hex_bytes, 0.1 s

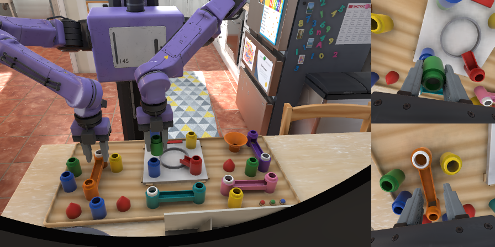R -251 518 596, 0 100 0, 100 0 7, 37. L -77 485 614, 1 100 1, 98 -1 22, 37. Base. Camera 1349, 1 55 83, 100 -2 0

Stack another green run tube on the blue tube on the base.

7F77F080C7FB80880C9AB7F97F0809800800800B6B800800800
